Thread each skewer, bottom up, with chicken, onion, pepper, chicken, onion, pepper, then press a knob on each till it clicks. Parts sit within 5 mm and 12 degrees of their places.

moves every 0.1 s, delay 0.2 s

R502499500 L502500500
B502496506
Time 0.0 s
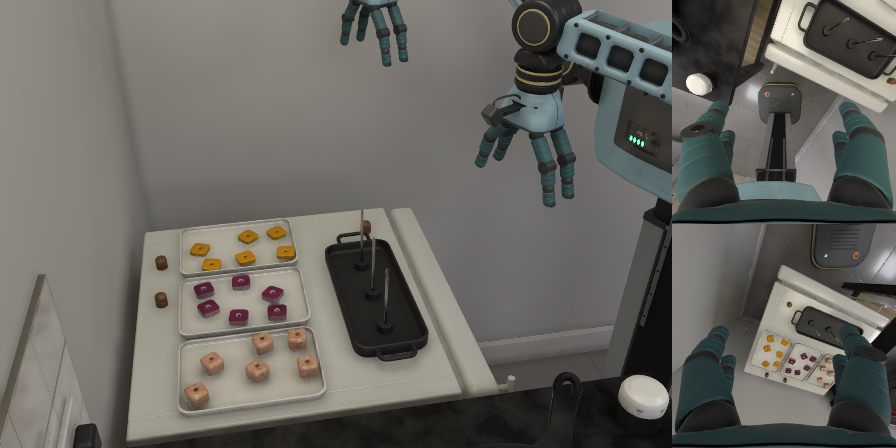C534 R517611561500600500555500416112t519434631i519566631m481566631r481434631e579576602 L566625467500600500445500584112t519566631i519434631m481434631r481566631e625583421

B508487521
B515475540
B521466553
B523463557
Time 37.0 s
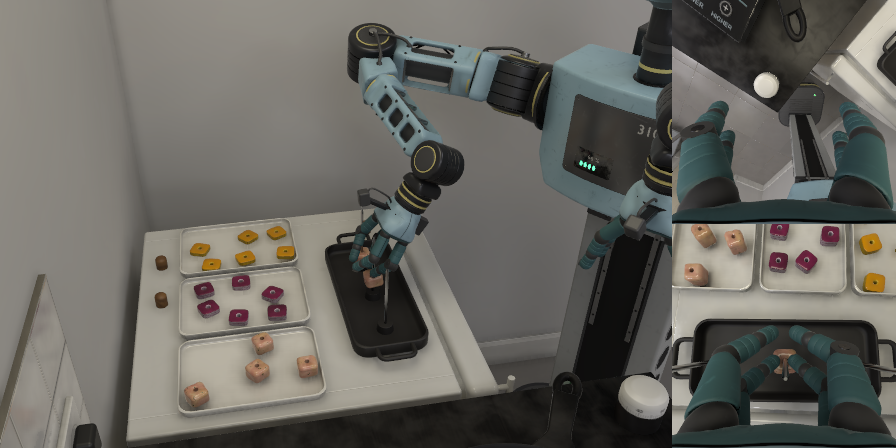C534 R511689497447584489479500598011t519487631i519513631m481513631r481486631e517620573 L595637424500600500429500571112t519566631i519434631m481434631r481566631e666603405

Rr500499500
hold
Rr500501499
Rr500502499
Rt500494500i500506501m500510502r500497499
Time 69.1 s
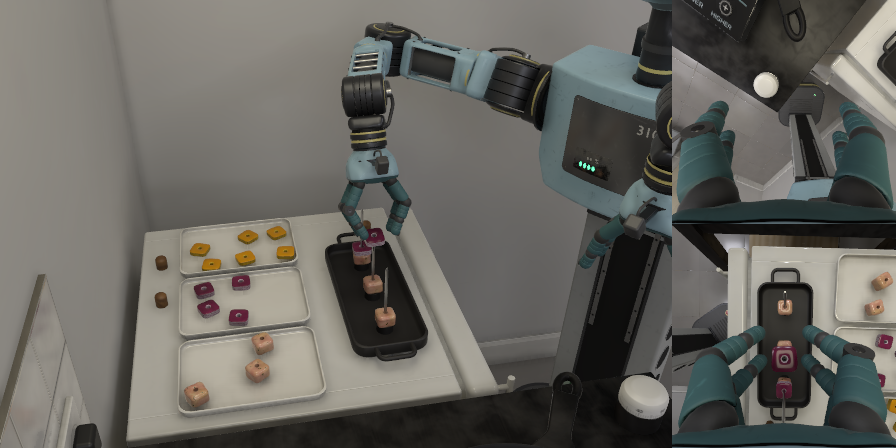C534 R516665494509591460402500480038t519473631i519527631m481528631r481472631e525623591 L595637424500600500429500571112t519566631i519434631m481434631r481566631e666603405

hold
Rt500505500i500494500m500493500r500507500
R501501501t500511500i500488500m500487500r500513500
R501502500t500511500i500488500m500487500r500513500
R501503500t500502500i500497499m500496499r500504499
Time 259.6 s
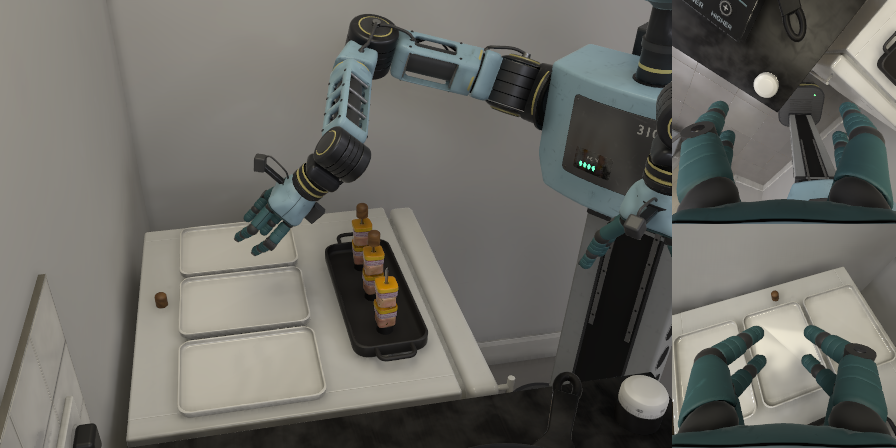C534 R458670495431572510514499599041t519472631i519528631m481528631r481471631e516613562 L595637424500600500429500571112t519566631i519434631m481434631r481566631e666603405

R423533503500488504500
R425533503499489504500
R429533503499491504500
R443533503499493504500
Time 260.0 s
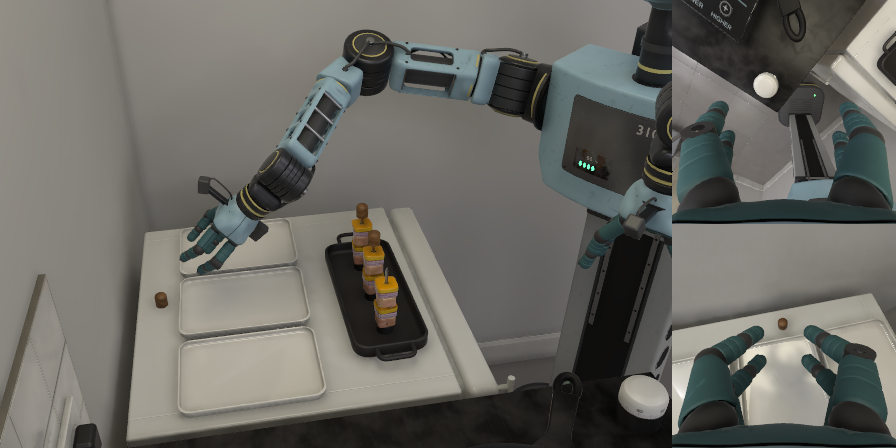C534 R433680496428570502502499600041t519472631i519528631m481528631r481471631e514619556 L595637424500600500429500571112t519566631i519434631m481434631r481566631e666603405

R459531502499494503500
R477525501
R489518501
R497510500
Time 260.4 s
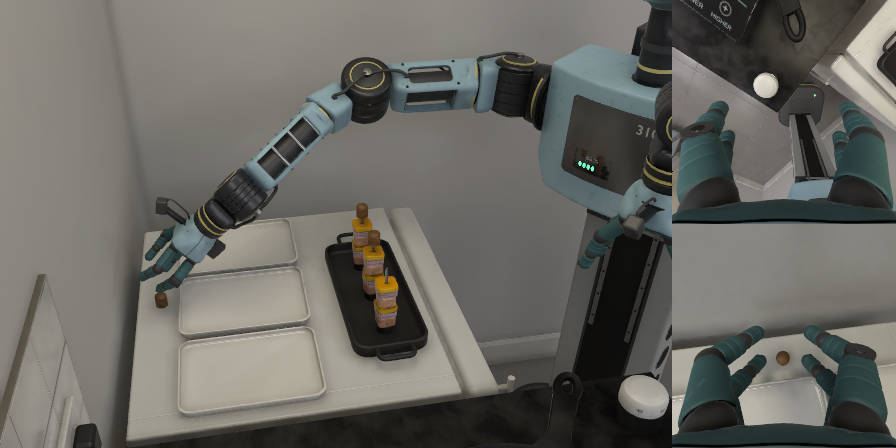C534 R417690497427568497496500600041t519472631i519528631m481528631r481471631e514628546 L595637424500600500429500571112t519566631i519434631m481434631r481566631e666603405

R500505500500500501500
hold
R502500500
hold
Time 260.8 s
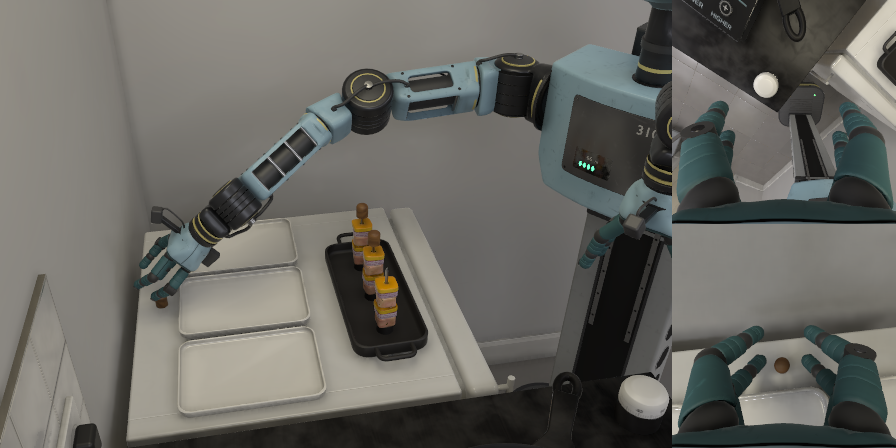C534 R416693497426567496495500600041t519472631i519528631m481528631r481471631e514631544 L595637424500600500429500571112t519566631i519434631m481434631r481566631e666603405

hold
R503507500t500506500i500494500m500494500r500506500
R504514499t500512500i500488500m500488500r500512500
R504518499499500500500t500512500i500488500m500488500r500512500
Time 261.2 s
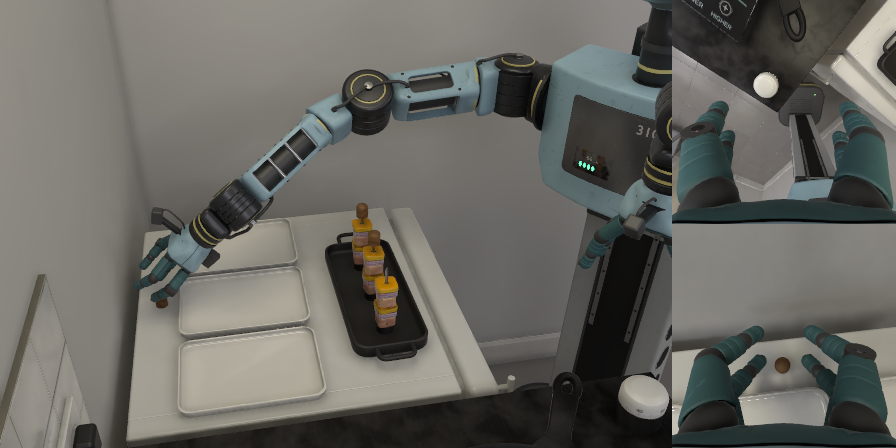C534 R416693497426567496495500600038t519473631i519528631m481527631r481472631e514631544 L595637424500600500429500571112t519566631i519434631m481434631r481566631e666603405

R503516500t500502499i500496499m500496499r500504499
R503511500t500505498i500491497m500491497r500509497
R503507500t500501500i500498500m500498500r500502500
Rt500505500i500494499m500494499r500506499
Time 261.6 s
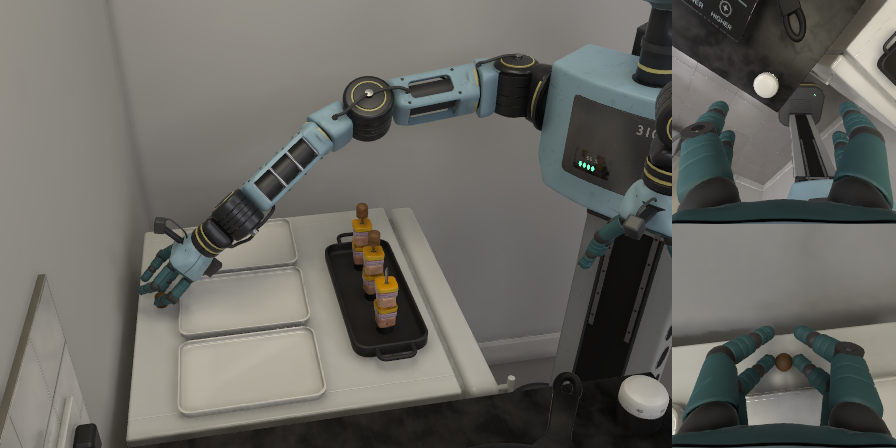C534 R417699497426567496495500600018t519483630i519517630m481517630r481482630e515634542 L595637424500600500429500571112t519566631i519434631m481434631r481566631e666603405

Rt500505499i500492498m500490497r500510497
hold
R501500501i500495498
hold
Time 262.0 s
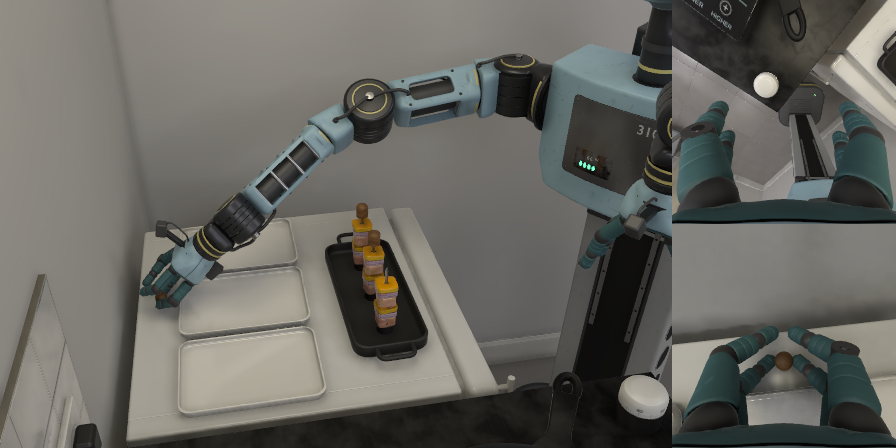C534 R417700496426567496495501600004t519489629i519509628m481516631r481483631e515634542 L595637424500600500429500571112t519566631i519434631m481434631r481566631e666603405

Rt500496502i500508503m500499501r500502501
R502498501
R504489500i500507503m500498501
R509479500m500497500r500503500
R525469496500499500500m500496499r500504499
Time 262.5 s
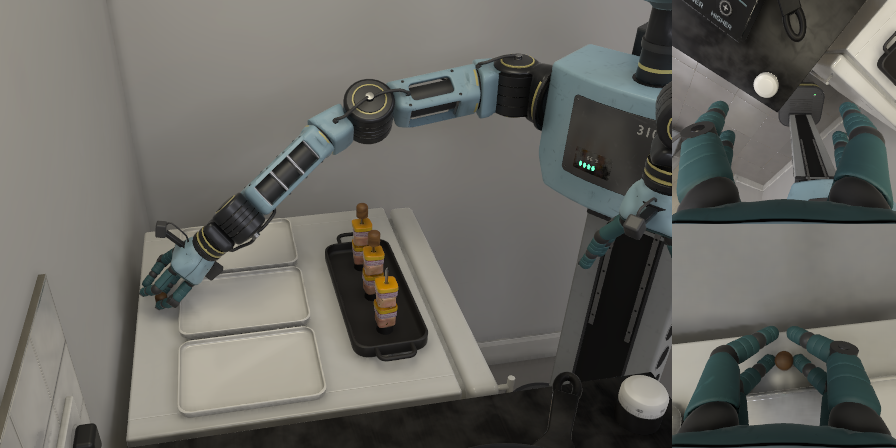C534 R417700496426567496495500600012t519486631i519513630m481518632r481483632e515634542 L595637424500600500429500571112t519566631i519434631m481434631r481566631e666603405

R543463493500498501500e496471538
R561464490m500495498e499473544
R571466488500497501500r500505498
R576470487500497500500m500495498
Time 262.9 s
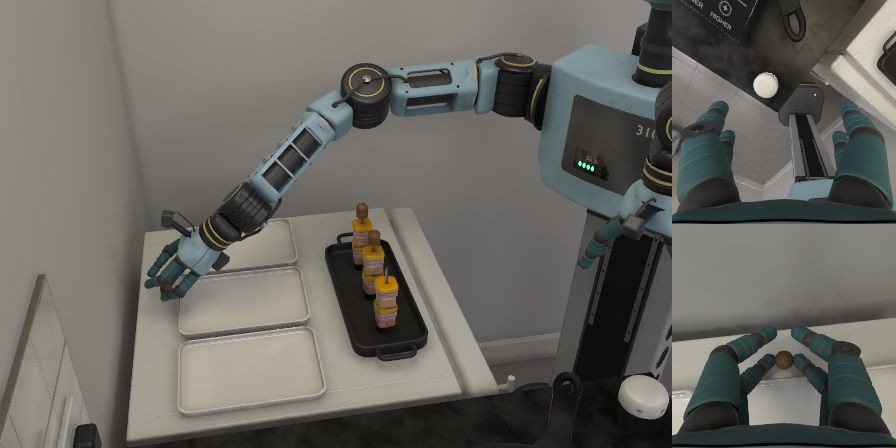C534 R424691495426567495494500600014t519485631i519515631m481517632r481483632e514625553 L595637424500600500429500571112t519566631i519434631m481434631r481566631e666603405

R578472486500497500500m500495498
R579473486500497500500m500494498r500506498
R580473486500497500500
R580474486500497499500
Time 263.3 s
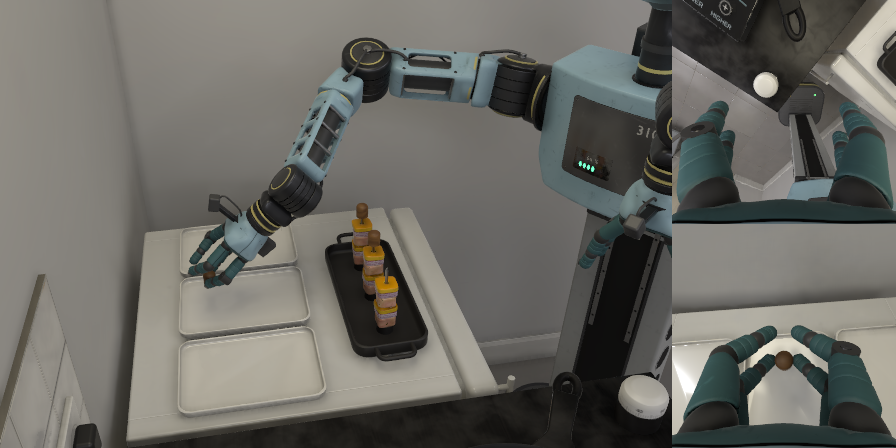C534 R447682490426566493491500600014t519485631i519515631m481517632r481483632e515621563 L595637424500600500429500571112t519566631i519434631m481434631r481566631e666603405

R580474486501497499500m500493498r500507498e501487498
R579474486501497499500e501484490
R579474486501497500500r500507497
R579474486500497500500m500492498r500508497
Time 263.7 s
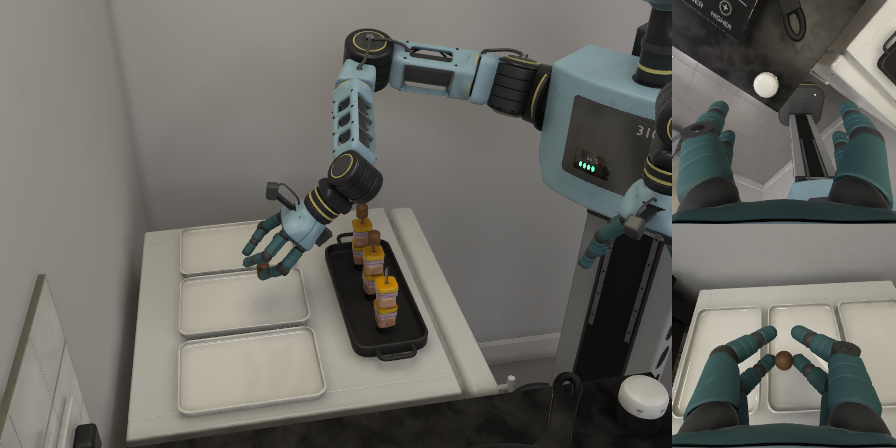C534 R472674485426566490487501599014t519485631i519515631m481517632r481483632e515617565 L595637424500600500429500571112t519566631i519434631m481434631r481566631e666603405

R579474487
R578476487501498499500m500492497e502477466
R574478488501498499500e505476460
R564484490m500491497r500508497
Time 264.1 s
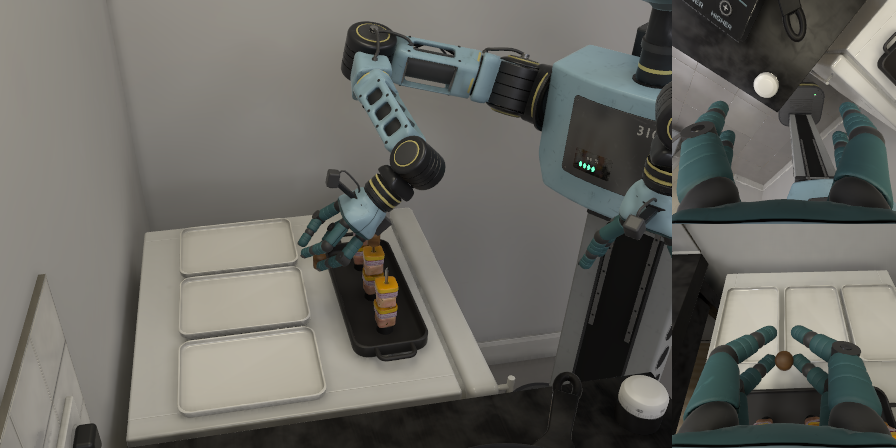C534 R496666480426566487484501599014t519485631i519515631m481517632r481483631e516612558 L595637424500600500429500571112t519566631i519434631m481434631r481566631e666603405

R551490492r500509497
R533499495501499500500m500491497
R517504498
R507506499m500490497
